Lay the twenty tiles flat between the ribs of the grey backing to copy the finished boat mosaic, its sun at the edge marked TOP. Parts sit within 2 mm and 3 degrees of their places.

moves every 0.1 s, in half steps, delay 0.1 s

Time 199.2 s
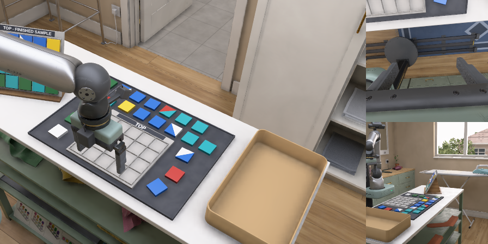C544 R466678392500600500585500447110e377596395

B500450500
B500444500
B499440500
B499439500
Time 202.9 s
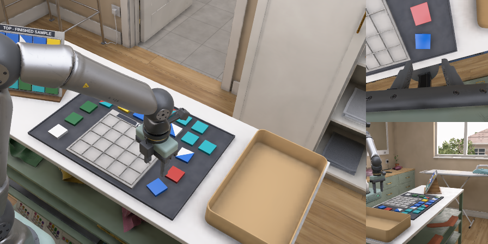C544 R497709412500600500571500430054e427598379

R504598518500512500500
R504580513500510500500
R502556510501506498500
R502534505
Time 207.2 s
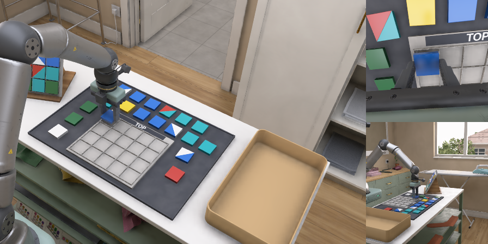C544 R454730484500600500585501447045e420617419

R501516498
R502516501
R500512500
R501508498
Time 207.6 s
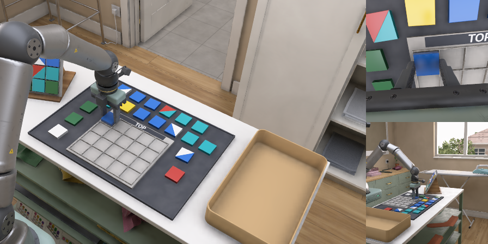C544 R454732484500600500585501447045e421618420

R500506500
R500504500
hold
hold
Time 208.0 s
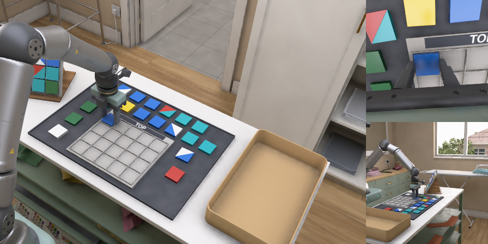C544 R454734484500600500585500447045e421619421

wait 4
R500502500500500500514
R499502502500500500509
hold
hold
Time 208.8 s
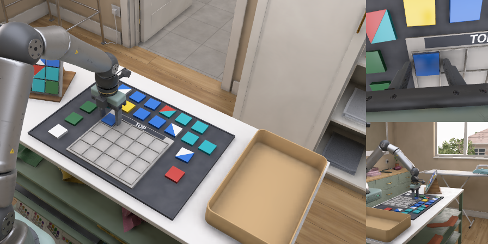C544 R454734484500600500585500447054e421619421

R502494501
R503486504
R508476511
R514470525500502500500
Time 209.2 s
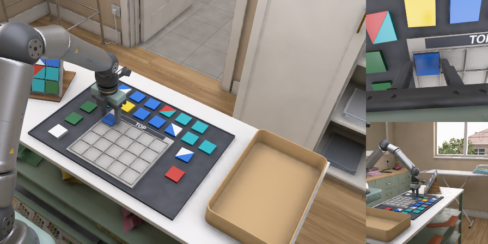C544 R455733484500600500585500447054e421619421

R527474545
R538486562498502499500
R548498578500504500500
R554508590
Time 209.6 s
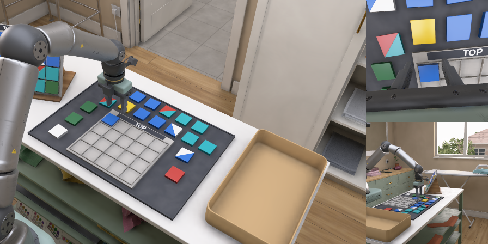C544 R460727494500600500584500445054e423623425

R554514588500502500500
R546518577500504500500
R533518559
R523516538
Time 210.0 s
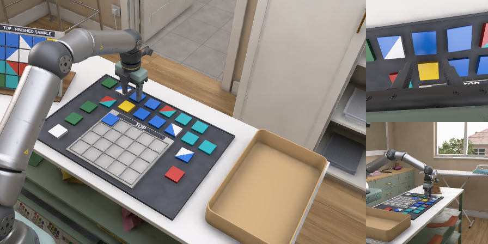C544 R471730512499600499582500443054e432641437

R514512521
hold
R499500502
hold
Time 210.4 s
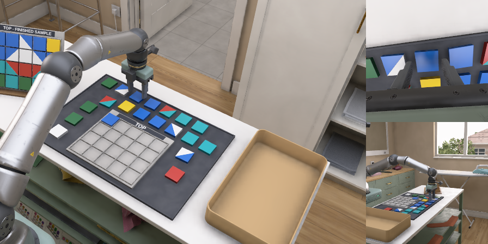C544 R475732518500600500582500443054e435650440

hold
R500510500
R500518500500502500500
R500518500
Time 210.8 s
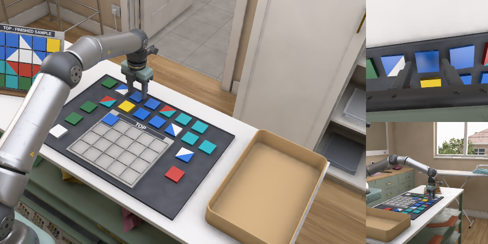C544 R475734518500600500582500443054e435650440

R501512498
hold
hold
hold
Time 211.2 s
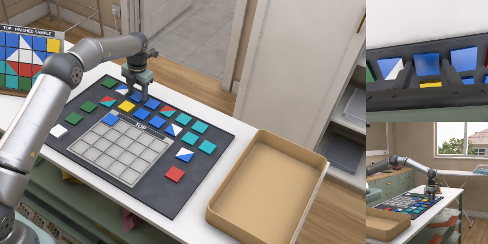C544 R475736518500600500582500442054e435651441

hold
R500500500501500498487
hold
R499500502500500500500
hold
R500498500
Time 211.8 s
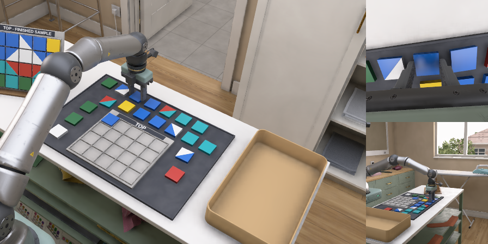C544 R475736518500600500582500442045e435651441

R499490497500500500494
R495480493
R488466480
R479460465500498500500
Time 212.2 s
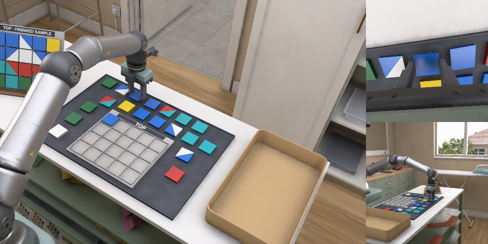C544 R474734517500600500582500442045e434649440

R467468445
R457482429500498500500e459420457
R448490416500496500500
R443494409
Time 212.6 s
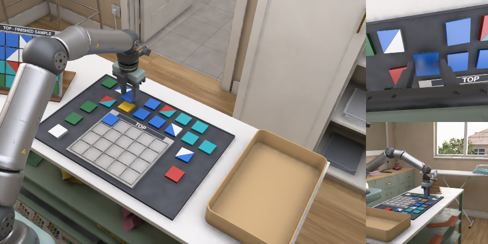C544 R467727506500600501582500443045e428633432

R442500406497498501500
R442506406497496501500
R448510416
R458510432
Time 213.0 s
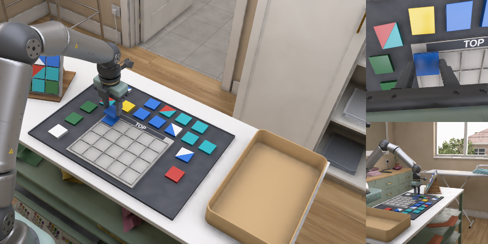C544 R455727485500600501584500445045e420617419

R471512454497498501500
R483510471
R493506487
R497502496
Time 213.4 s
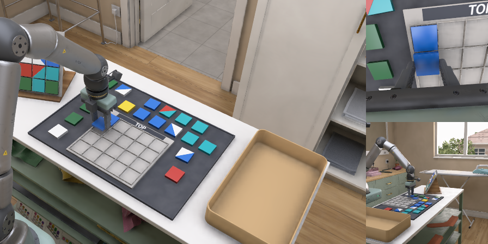C544 R448730474500600500584500446045e417612413

hold
R500500500
R500500500
R500508500
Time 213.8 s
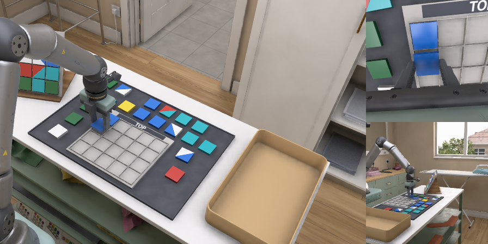C544 R448730473500600500584500446045e417612413

R500514500
R499516502
R499512502
R500508500
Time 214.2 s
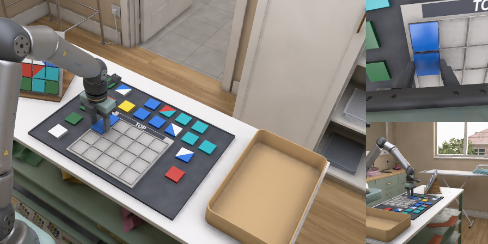C544 R447733473500600500584500446045e417613414

R500508500
hold
R500502500
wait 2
R500502500500500500514
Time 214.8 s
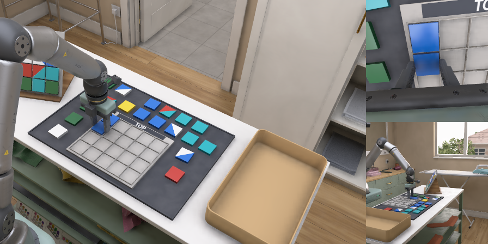C544 R448734473500600500584500446045e417613415

R500502500500500500509
hold
hold
R502494501
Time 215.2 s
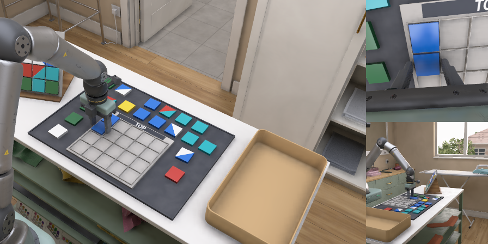C544 R447734473500600500584500447054e417613415

R504486500
R516478504
R534472508
R558474514
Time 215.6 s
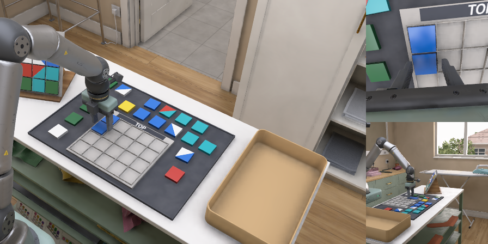C544 R450730474500600500585500447054e418612414

R580482520
R600494523
R614498526
R622500530
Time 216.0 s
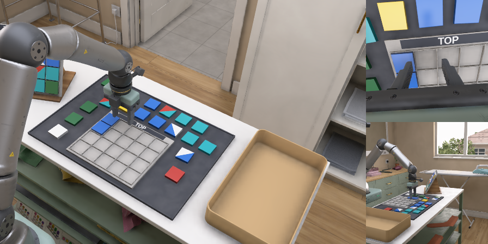C544 R469727479500600500584500446054e425616416

R623504531
R623510531
R623512531
R614514528
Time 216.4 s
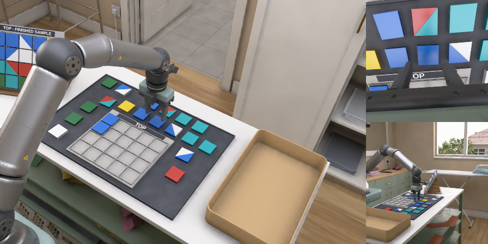C544 R497728485500600499584500446054e441629423

R597516522
R572514516
R550514512
R528510507
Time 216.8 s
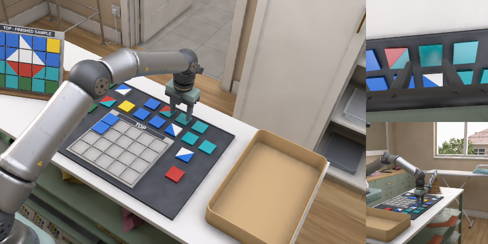C544 R516731490500600500584500447054e455646428

hold
hold
hold
hold
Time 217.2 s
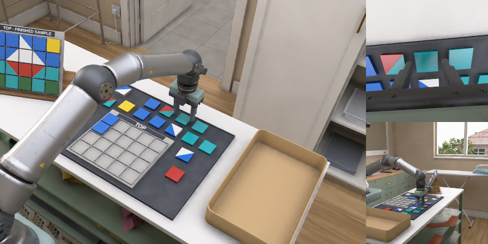C544 R518732490500600500584500447054e457649428

R498508499
R498518499
R497518501500502500500
R500512500
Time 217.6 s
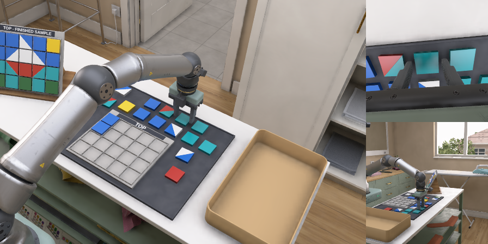C544 R518735490500600500584500446054e457650428

hold
R500502500
hold
hold
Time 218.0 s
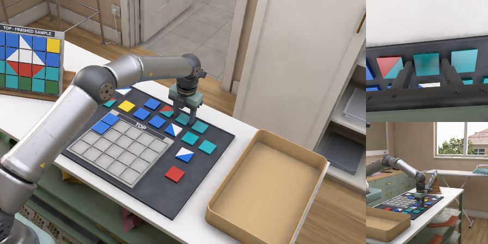C544 R518736490500600500584500446054e457650429

R500492500
R500484500
R500482500
R500486500
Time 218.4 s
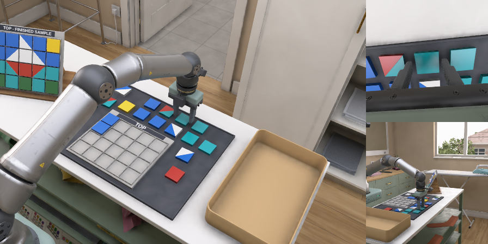C544 R518734490500600500584500446054e457650428

R500492500
hold
hold
R501510498
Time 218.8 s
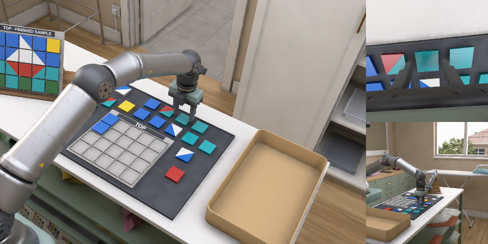C544 R518732490500600500584500446054e457649428

R501518498
R500518500
R500510500
R500506500
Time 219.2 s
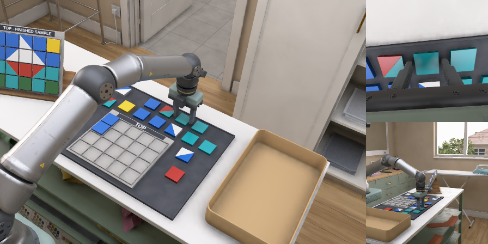C544 R518735490500600500584500446054e457650428

hold
hold
hold
R500500500500500500487
hold
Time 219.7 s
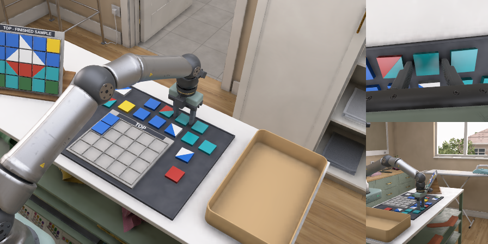C544 R518736490500600500584500446054e457650428

hold
hold
R500494500
R496484498500500500494
R485474495
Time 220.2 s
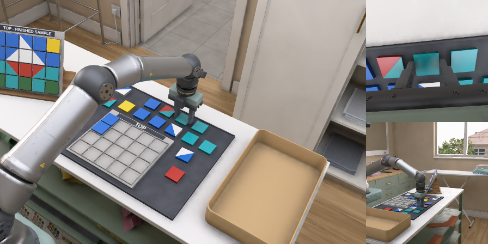C544 R518735490500600500584500446045e457650428

R470464489
R448466483e456438489
R426478474e443426485
R407486467e436422477
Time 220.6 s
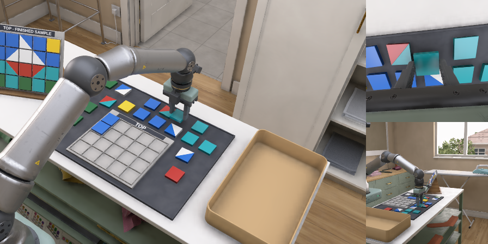C544 R511729488500600500584500446045e451640426

R395490463e434424471
R390494460e433430469
R388496460
R386498459
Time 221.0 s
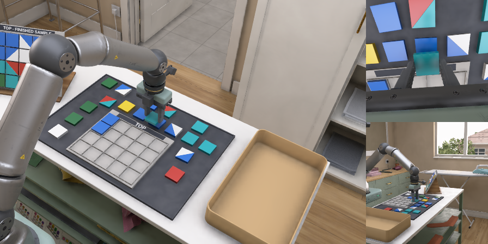C544 R489727480500600500584500446045e437623420

R386500459499498502500
R388504460
R390506460
R395508463
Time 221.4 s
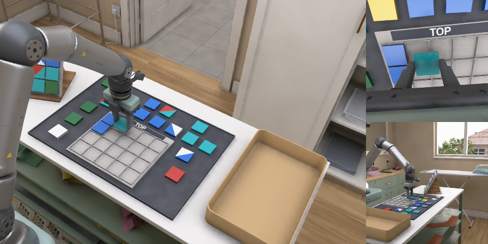C544 R464727471500600500584500446045e424612412

R411510469
R433510478
R456508485
R475506492
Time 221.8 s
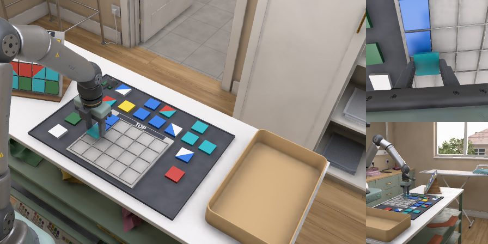C544 R444729464500600500584500446045e415607406

hold
hold
hold
R500508500
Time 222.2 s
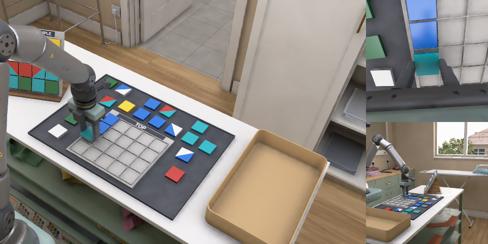C544 R441730463500600500584500446045e414606405

R502516501500498500500
R501516503
R499512502
R500508500
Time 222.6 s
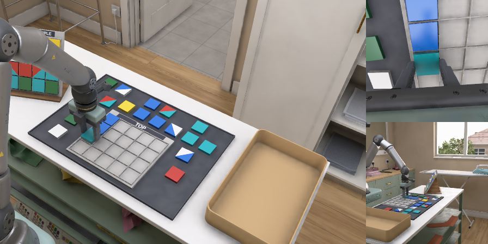C544 R441733463500600500585500447045e415607407

R500508500
R500504500
hold
R500502500500500500500
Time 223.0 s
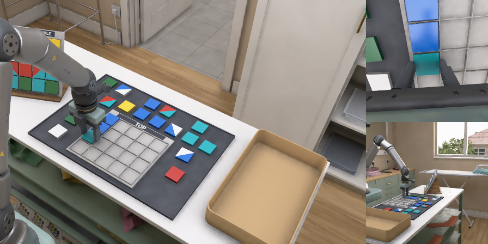C544 R441734463500600500585500447045e415608408

hold
R500502500500500500514
R500502500500500500509
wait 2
R500498500
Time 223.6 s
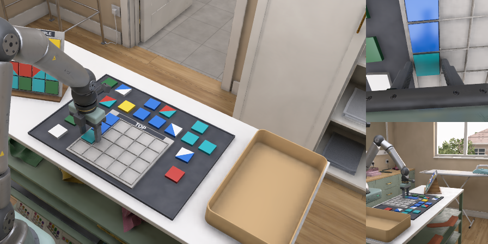C544 R441734463500600500585500447054e415608408

R499490502
R495482506
R484474519
R472474533500498500500
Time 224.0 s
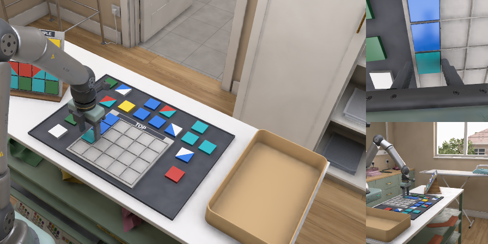C544 R440731464500600500585500447054e414607407

R456486552500496500500
R444500566500494500500
R443510570
R448516563500496500500
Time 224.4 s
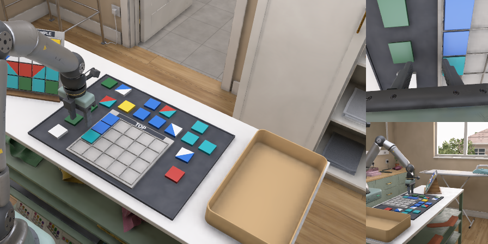C544 R430729476500600500586500450054e410609410

R461516546
R476514526502498501500
R489508513
hold
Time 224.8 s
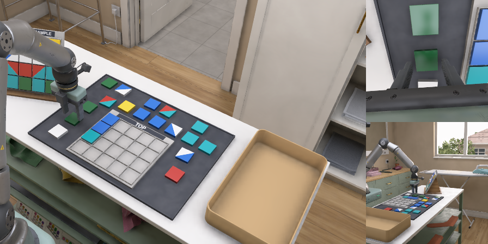C544 R422732485500600500587500451054e407614418

hold
hold
hold
R501508498500502500500
R501518498500504500500
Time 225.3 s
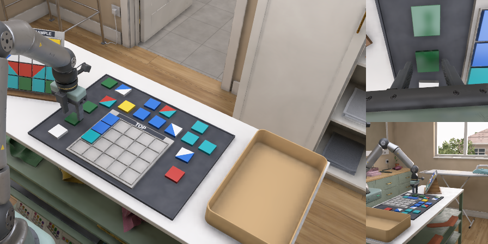C544 R422732485500600501587500451054e407614418

R503518499
R503512499
R500504500
hold
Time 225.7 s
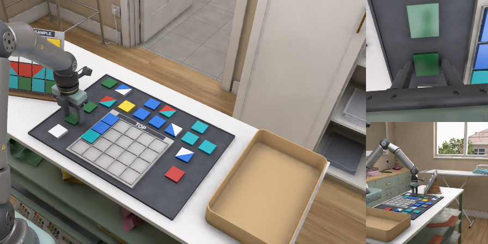C544 R423736485500600500586500450054e407616420

hold
hold
R500500500500500500487
hold
hold
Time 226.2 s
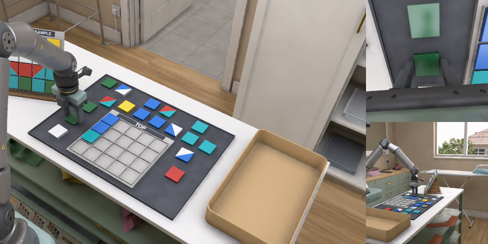C544 R422736485500600501587500450045e407616420

hold
R501494498
R501486494500500500494
R507474481
R513462464500502500500
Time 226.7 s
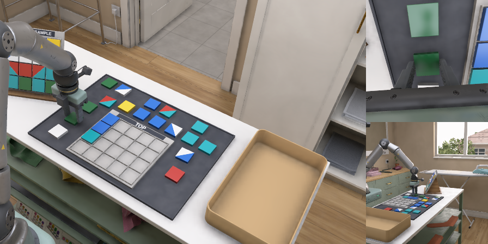C544 R423734484500600501587500450045e407615418

R523462440
R532478413498502499500
R537494400498504499500
R536504402
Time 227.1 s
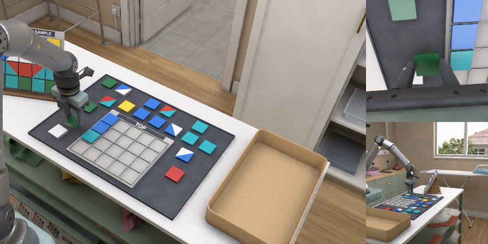C544 R428727471500600501586500449045e409607407

R529510420499502502500
R520512447
R510510471498502499500
R504504488
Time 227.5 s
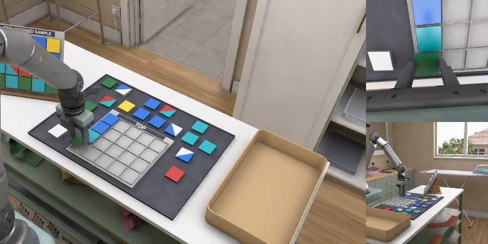C544 R434729454499600501585501447045e412602398

hold
hold
hold
R500508500
